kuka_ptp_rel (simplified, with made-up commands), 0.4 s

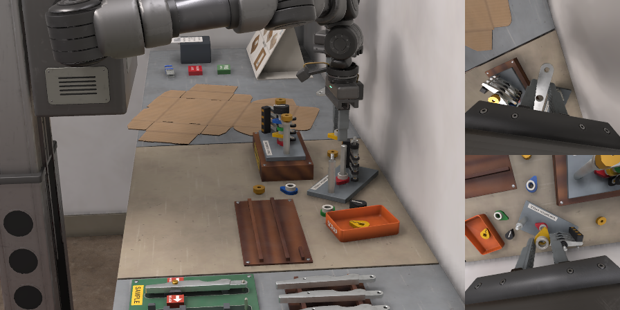R joints 96 -9 -109 58 -76 16 153, 584 9 135, 0 0 -100, -8 100 0, 30. L joints 111 18 -128 79 -63 25 24, 615 231 187, 0 0 -100, 81 -58 0, 23. Torso joints 752. Base. Camera 269 -1597 730, 4 93 -37, 100 -5 -2

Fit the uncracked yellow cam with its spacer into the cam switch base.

R: PTP_REL {A1 -1.66, A2 -0.94, A3 1.11, A4 -4.74, A5 -1.27, A6 -1.02, A7 7.67}
R: GRIP(23.1)
L: GRIP(13.1)
